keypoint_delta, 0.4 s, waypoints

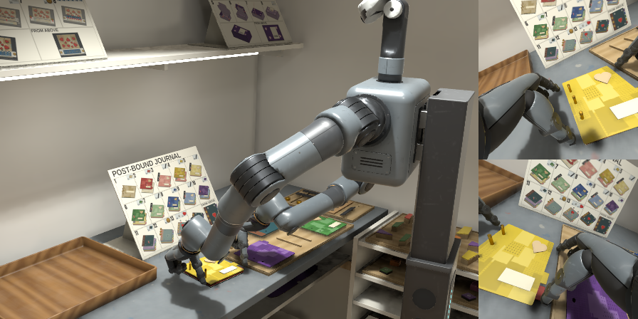R 5 779 1661, -18 97 -15, -63 1 78, 65, tips 17 -9 123, 29 101 125, 6 44 75, -13 41 67. L -124 780 1530, 19 96 21, 77 -2 -64, 64, tips 17 8 123, 29 -101 125, 6 -44 75, -13 -40 67. Base. Camera 806, 1 27 96, 100 -3 0

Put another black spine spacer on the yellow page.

R502473504489501512509501489t500512501i499488500m500500500r500500500 L500478500t500500501i500501501m500500500r500500500 B500500500
